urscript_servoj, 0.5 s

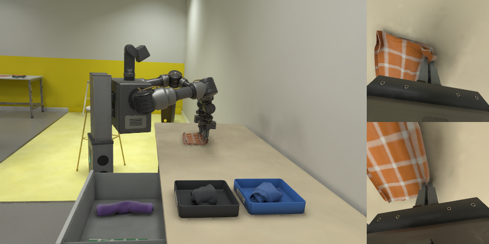R joints 102 -2 -117 75 -66 21 -86, 558 -22 852, -4 1 -100, 96 -27 -4, 4. L joints 103 7 -122 74 -66 23 51, 600 129 852, -4 1 -100, 96 -27 -4, 3. Torso joints 659. Base. Camera -349 -1697 1385, 39 89 -22, 92 -39 5
servoj([1.7878, -0.0425, -2.0367, 1.3147, -1.1600, 0.3654, -1.4969]) # right
rq_move(246) # right
servoj([1.8036, 0.1298, -2.1245, 1.2864, -1.1499, 0.3930, 0.8945]) # left
rq_move(247) # left
set_torso([0.659])
set_base([0.000, 0.000, 0.0000])

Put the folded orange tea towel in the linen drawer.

servoj([1.8997, -0.0121, -1.9604, 1.4524, -1.2202, 0.3879, -1.4410]) # right
rq_move(242) # right
servoj([1.9086, 0.2083, -2.0326, 1.4774, -1.2237, 0.3770, 1.0201]) # left
rq_move(255) # left
set_base([0.000, 0.000, 0.0004])
